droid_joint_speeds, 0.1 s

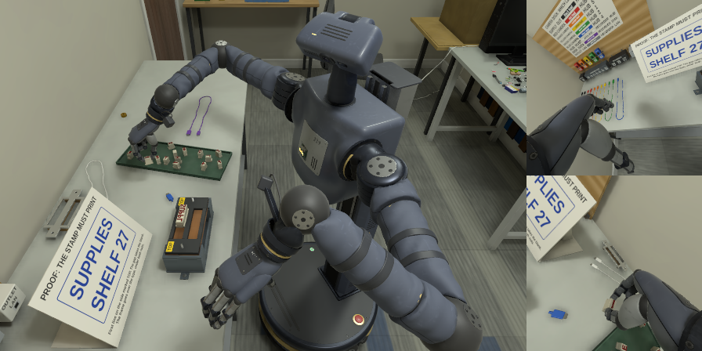R joints 104 71 -104 114 66 -62 51, 542 -327 963, 0 0 -100, 100 -2 0, 6, tips 15 32 124, 15 61 125, 7 45 63, -10 41 56, -22 42 51. L joints 75 73 -38 120 79 -97 40, 461 338 1115, 0 0 -100, -100 0 0, 96, tips 15 12 123, 21 -106 124, 4 -106 125, -12 -107 122, -28 -104 102. Torso joints 645. Base. Camera 550 642 1690, -30 -68 -67, -91 41 0

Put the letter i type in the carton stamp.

[-0.02, -0.73, -0.02, 0.31, -0.35, -0.65, 1.42, 1.00, 0.000, 0.000, 0.000, 0.000, 0.000, 0.000, 0.000, 0.000, 0.000, 0.004, 0.017, -0.008, 0.000, 0.000, 0.000, -0.05, 0.04, -0.01, 0.04, -0.01, 0.06, 0.01, 0.00, 0.000, 0.000, 0.000, 0.000, 0.000, 0.000, 0.000, 0.000, 0.000, 0.000, 0.000, 0.000, 0.000, 0.000, 0.000, 0.019, 0.000, 0.000, 0.00]
